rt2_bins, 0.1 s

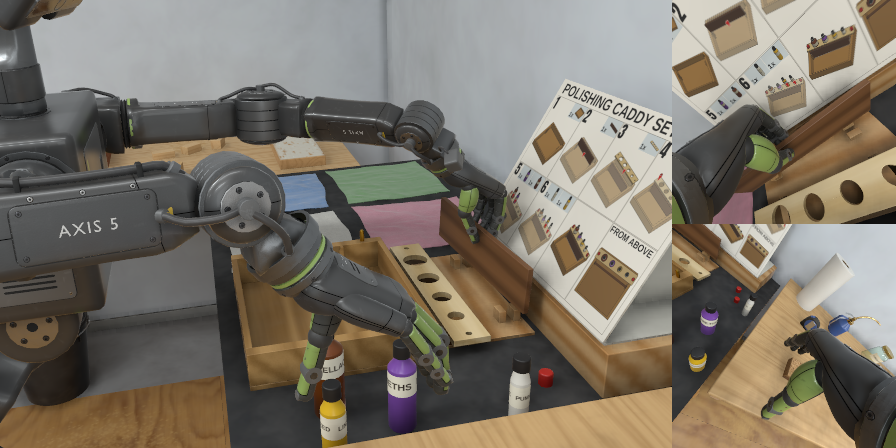R 370 -468 213, 0 0 -100, 100 0 0, 96, tips 15 -12 123, 21 106 124, 4 106 125, -13 107 122, -28 104 102. L 691 15 110, 0 1 -100, -100 1 0, 4, tips 16 -37 124, 20 -56 126, 3 -56 125, -12 -55 120, -27 -53 109. Base. Camera 244 -988 591, 18 91 -39, 98 -21 -5

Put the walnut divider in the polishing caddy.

0 128 128 128 128 128 128 0 128 128 128 128 128 128 128 128 128 128 128 128 128 128 128 121 127 134 128 128 128 255 128 128 128 128 128 128 128 128 128 128 128 128 128 128 128 128 128 128
